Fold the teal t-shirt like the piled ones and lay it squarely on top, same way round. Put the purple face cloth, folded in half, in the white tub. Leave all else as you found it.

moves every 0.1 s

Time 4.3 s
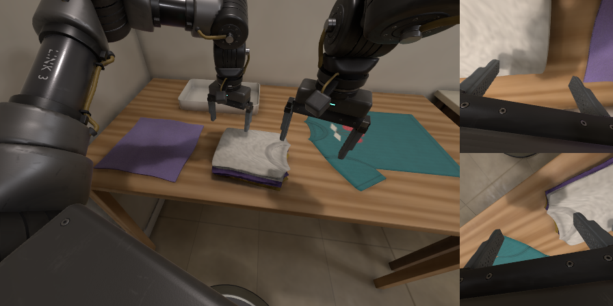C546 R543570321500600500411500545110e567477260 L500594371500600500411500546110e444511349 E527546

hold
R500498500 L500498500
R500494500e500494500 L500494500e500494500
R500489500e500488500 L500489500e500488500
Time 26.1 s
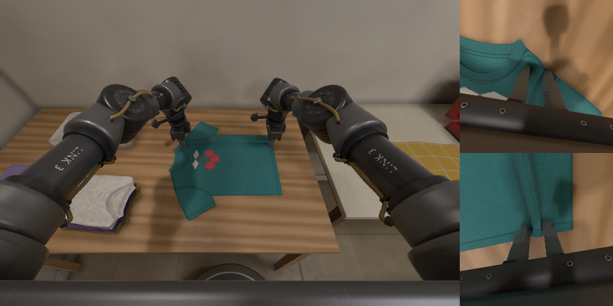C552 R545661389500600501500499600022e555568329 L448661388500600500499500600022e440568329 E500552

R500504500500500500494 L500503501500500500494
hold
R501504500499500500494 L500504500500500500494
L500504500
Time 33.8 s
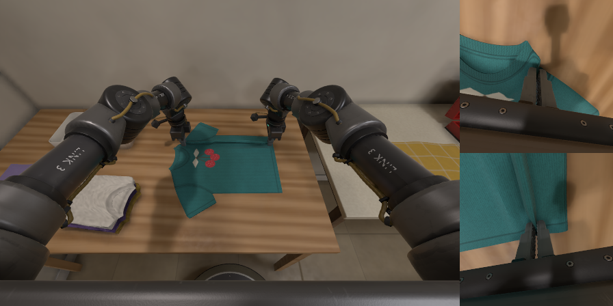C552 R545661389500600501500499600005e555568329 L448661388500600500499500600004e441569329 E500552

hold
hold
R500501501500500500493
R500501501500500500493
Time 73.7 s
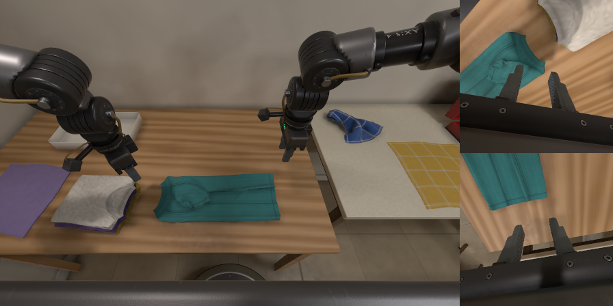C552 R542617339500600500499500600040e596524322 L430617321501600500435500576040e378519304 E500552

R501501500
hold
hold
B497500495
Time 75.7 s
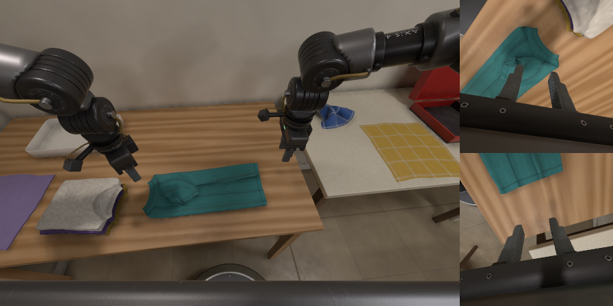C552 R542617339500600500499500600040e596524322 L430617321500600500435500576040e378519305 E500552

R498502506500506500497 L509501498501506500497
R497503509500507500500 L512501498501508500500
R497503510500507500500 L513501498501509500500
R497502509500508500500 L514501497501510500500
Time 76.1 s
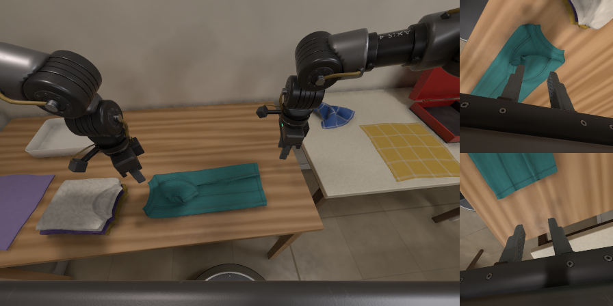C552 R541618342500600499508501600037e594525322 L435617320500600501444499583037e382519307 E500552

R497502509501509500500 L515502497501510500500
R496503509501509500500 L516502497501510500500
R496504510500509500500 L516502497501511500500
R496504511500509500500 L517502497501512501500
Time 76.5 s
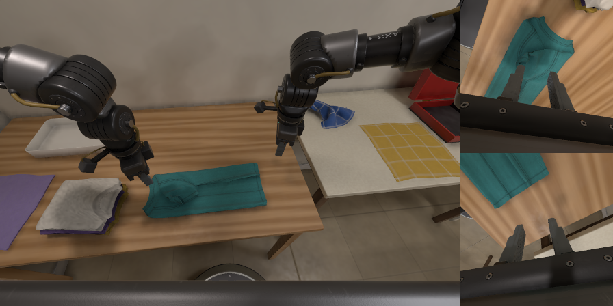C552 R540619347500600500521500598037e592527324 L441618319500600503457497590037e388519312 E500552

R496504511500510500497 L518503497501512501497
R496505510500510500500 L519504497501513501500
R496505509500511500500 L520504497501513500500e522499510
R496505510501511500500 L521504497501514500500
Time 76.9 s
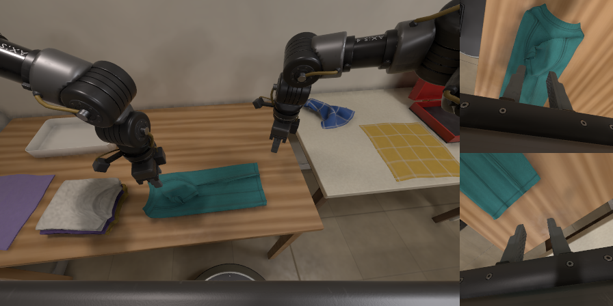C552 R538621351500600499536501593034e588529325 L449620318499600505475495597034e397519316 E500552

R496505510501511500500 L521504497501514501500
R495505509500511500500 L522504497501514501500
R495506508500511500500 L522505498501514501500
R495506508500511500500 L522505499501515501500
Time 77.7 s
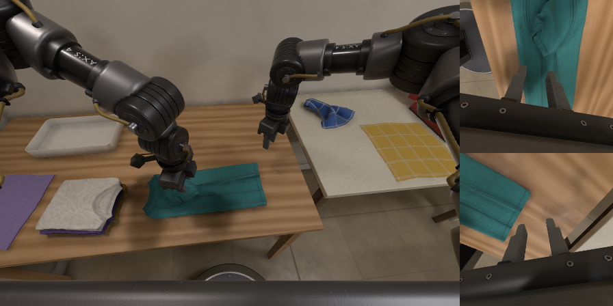C552 R534626358500600500564500577031e582535328 L468624316499600508519492598031e420522325 E500552

R496507503500511500500 L525506499502516501500e530503505
R495508501500511500500 L525506499502516501500e532502503
R495508500501511500500 L526507500501517502500
R496507500501512500500 L527507500501517502500
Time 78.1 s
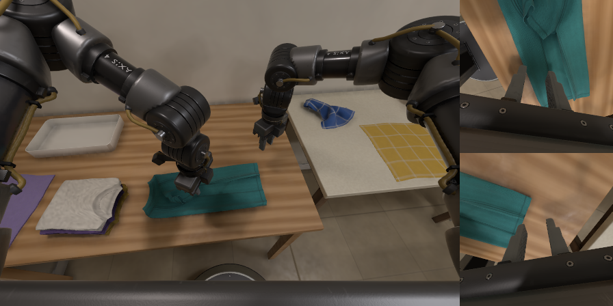C552 R532630358500600500576500565031e580538329 L479627316499599511542491590031e433524326 E500552

R495508500500512500500 L529508500502518502500
R495509499500512500500 L530508500502519502500
R495509499500512500500e493501501 L530509500502520502500
R495508499500512500500e491498501 L530509501502519503500
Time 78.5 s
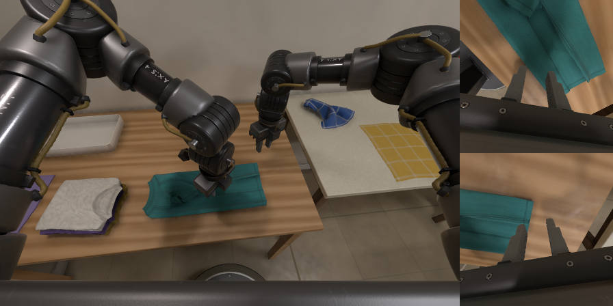C552 R530633358500600500586500550031e578541329 L491631316499599513566491575031e446527327 E500552

R494508499500512500500e493501501 L531510500502519503500
R495509499500511500500 L530510500501519503500
R496510499500510500500 L529511501501518503500
R495510499500510500500 L528511502502517502500
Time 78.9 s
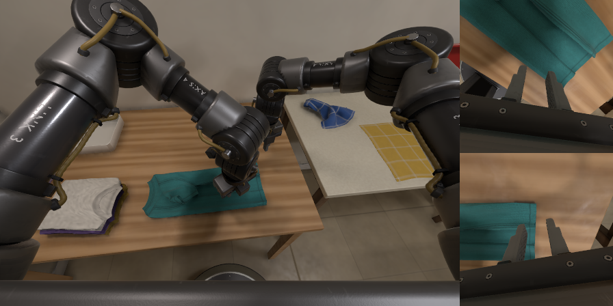C552 R528637358500600500594500535031e575543330 L504635317498599515584494553031e460531325 E500552

R495510499500510500500 L526511501502516502500
R495509499501509500500 L524511501501515502500e519518497
R495509499501507500500 L521511501501513502500e517519497
R496510499500506500500 L519511501501511502500e513519498
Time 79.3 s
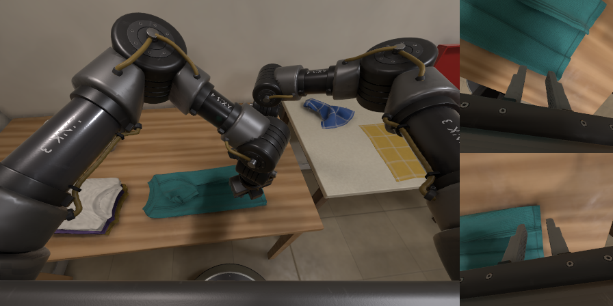C552 R526642358500600500597500523031e574547330 L515640317498598517594496534031e469537323 E500552

R496510500500505500500 L516510501501510502500e511520498
R496510500500504500500 L514510501501508501500
R497510499500504500500 L511511501501507501500
R497509499500503500500 L510511501501506501500
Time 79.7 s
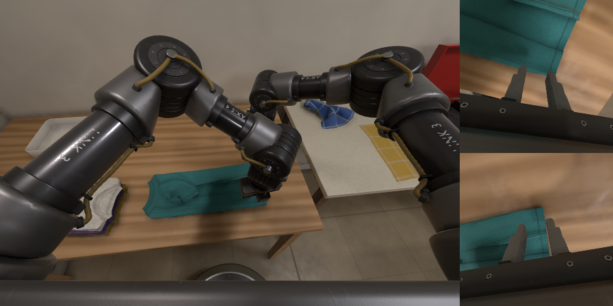C552 R524646357500600500599500516031e572550330 L521644318498598519598498521031e474544322 E500552

R497509499500503500500 L509511501501505501500
R498510499 L508511501501504501500
R498510499500502500500 L507511501501504500500e505513498
R498509500 L506510501501503500500e502518500
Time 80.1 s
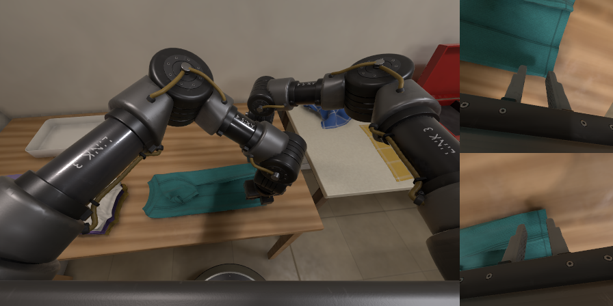C552 R523650357500600500599500513031e570553331 L524649318498598520599499514031e478548320 E500552

R498508500500501500500 L505509501500502500500e501517500
R498508500 L504509501500502501500
R499508499500501500500 L503509500
R499504500 L503505500501501500500
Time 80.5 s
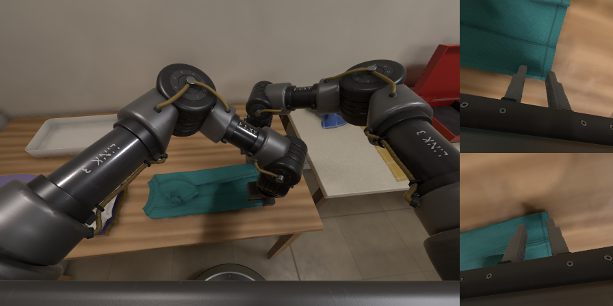C552 R523653357500600500599500511031e569556330 L526653319497598520599500512031e479553320 E500552

hold
hold
hold
R500502498 L499502501
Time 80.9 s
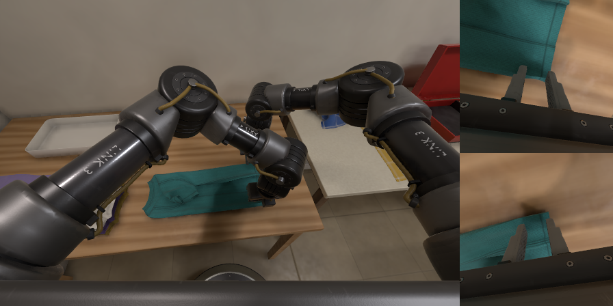C552 R523654357500600500599500511031e569556331 L527654319498598521599500511031e479554319 E500552

R500508496 L499507502
R499512496 L500511502
R499513498 L500512501
R500511500501500501500 L500510500
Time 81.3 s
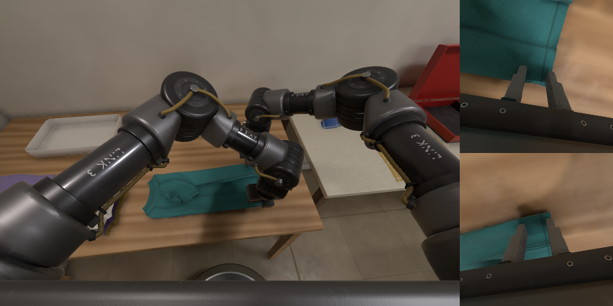C552 R522658356500600500599500511031e569559330 L526658319498598521599500511031e479557319 E500552

R500508500 L499507500
R500506500 L500505500
R500504500 L500503501
R500503500 L500503501
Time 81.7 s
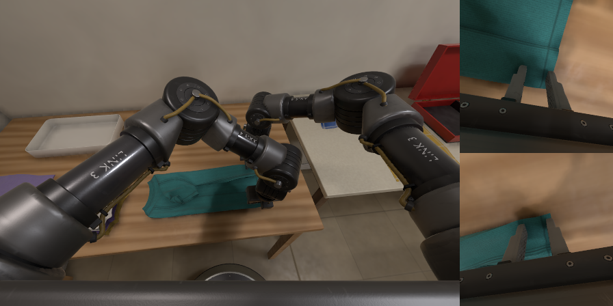C552 R522661356499600501599500511032e569561330 L526660319498598521599500511031e480558319 E500552

hold
L500502501
R500503500 L500502501
hold
hold
R500502500 L500503501
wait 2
R500503500 L500502501
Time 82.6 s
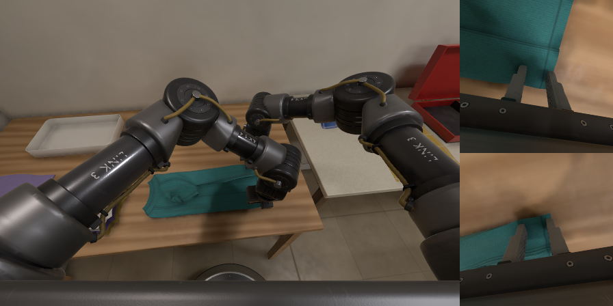C552 R522661356500600501599500511032e569561331 L526660320498598521599500511031e480559319 E500552

R500503500499500500493 L500502501499500500493
hold
hold
R500502500500500500500
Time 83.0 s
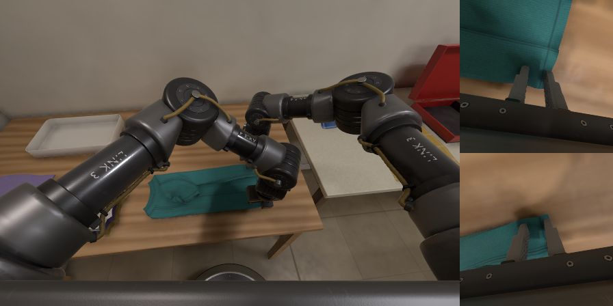C552 R522661356500600500599500511025e569561330 L527660320498598520599500511025e479559320 E500552

R500502500500500500493 L499502500500500500494
R500503500
L499503501
hold
R501502500500500500494 L500502500500500500493
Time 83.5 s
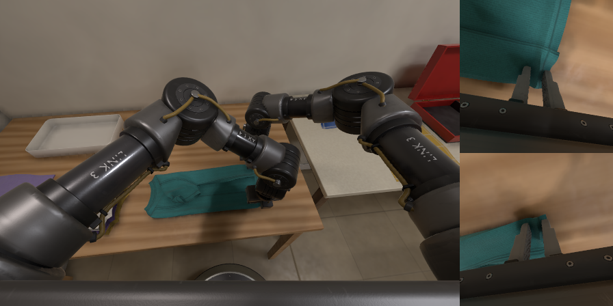C552 R522661356500600500599500511019e569561331 L526660320498598520599499511019e479559320 E500552

hold
R501503500 L500503500
hold
R500503500500500500493 L500503500500501501493
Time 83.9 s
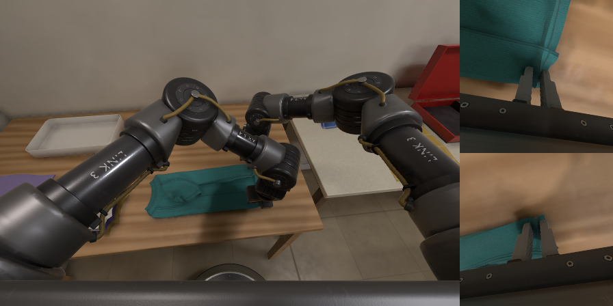C552 R522661356500600501599500511008e569561331 L526660320498598520599499511008e479559320 E500552

R500503500500500500493 L500503500500501501493
L499503501500500500500
hold
L499502500
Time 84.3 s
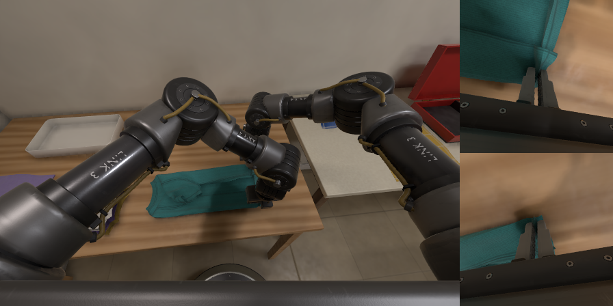C552 R522661356500600501599500511006e569561331 L526660320498598521599499511007e479559320 E500552

hold
L500503501
R500502500
hold
hold
R500503500 L500502500
hold
hold
hold
L500503501
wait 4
L500502500
hold
L500503500
hold
hold
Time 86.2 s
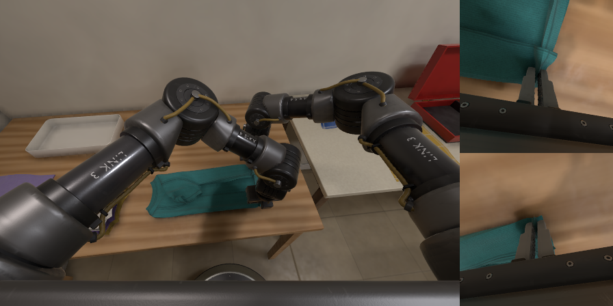C552 R522661356500600501599500511006e569561331 L526660320498598521599500511007e479559320 E500552

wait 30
R500500500499500500500 L499500500
R500497500 L498497500
R500494500 L497493500500501501500
R499491499500501500500 L497490499500502501500
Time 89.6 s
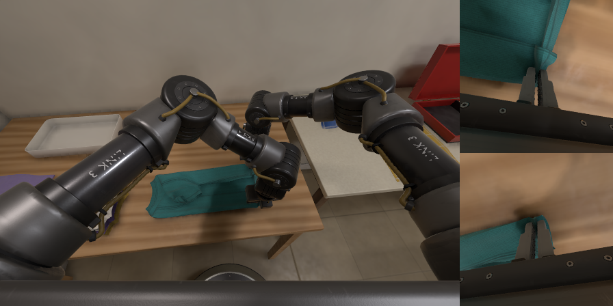C552 R522659356500600500599500511006e569560330 L526659319498598521599500511007e479557319 E500552

R498489499500502500500 L496487498
R498488499500502500490 L494487498500502500500
R498487499500502500500 L493486499500503501500
R497487498500502500500 L493486499499503501500
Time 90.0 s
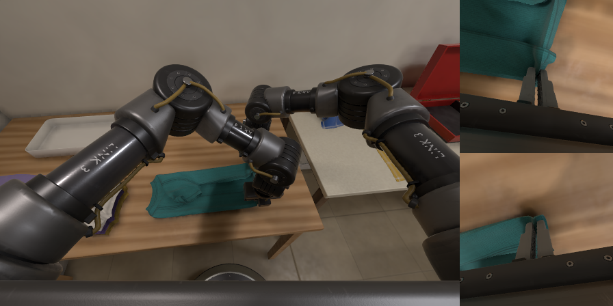C552 R522654355500600500600500508005e570557330 L524653319498598521600501507006e477553321 E500552

R497487498500503500500 L492486498499503501500
R496487498500504500500 L491486497500504500500
R496487497500504499500 L490486497500505500500
R494486497500505499500 L488486497500505500500
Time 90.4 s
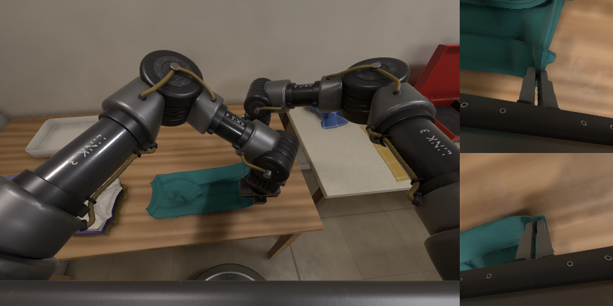C552 R520649355500600500600500503005e569554331 L520647318499598521600501501006e473548323 E500552

R494487496500505498500e492489501 L487488496500505500500
R493488495500506498500e492487500 L487489497500505500500e492494503
R494489495500506499500e492487500 L488490496500506500500e494497501
R494489496500506499500e492488500 L488491496500506500500e487492504
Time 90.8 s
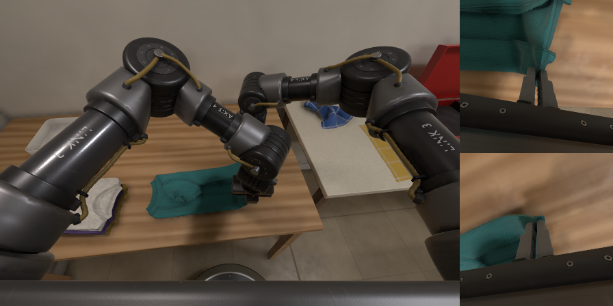C552 R517644353502600500600498495005e567549331 L515642316500598521600501494006e468544324 E500552

R494491496500506498500e491489500 L488491497500505499500
R495492496500506498500e489491499 L489493498500505499500
R495494497500505498500e493490500 L491495497500504500500
R496495497501503499500e493490499 L493496498500503500500
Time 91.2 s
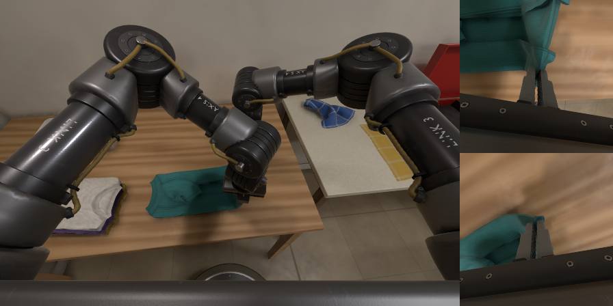C552 R515640351505600500599495487005e563545330 L510639315503598521599500487006e463541326 E500552

R498498498501502500500
L500500499500501500490
hold
hold
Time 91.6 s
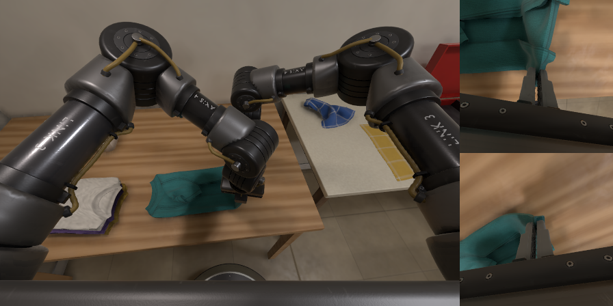C552 R515639351505600501599495485005e562543330 L509638315503598521599500485005e462540326 E500552

R500500500
hold
hold
hold
hold
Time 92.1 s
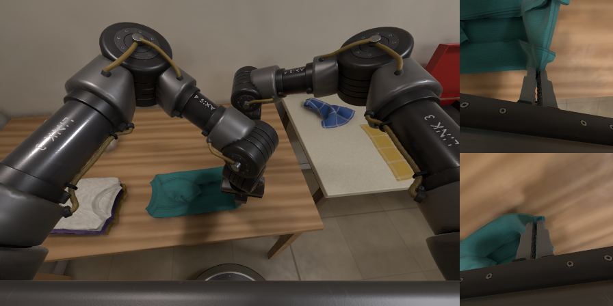C552 R515639351505600501599495485005e562543330 L509638315503598521599500485005e462540326 E500552

B500500507
B501500519
L498500500 B502500534
R498500500 B503500548
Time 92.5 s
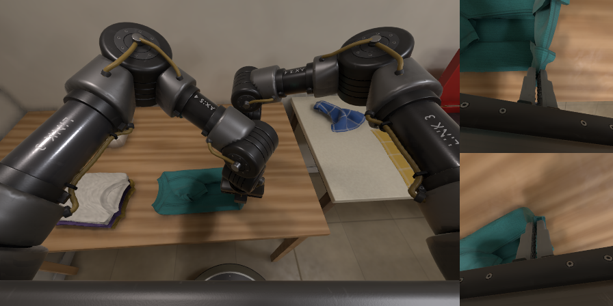C552 R514639351505600501599496485005e563543329 L509638315503598521599500485005e463540327 E500552

R497500501 B504500559
B504500568
B504500573
L499499499500499500500 B504500575
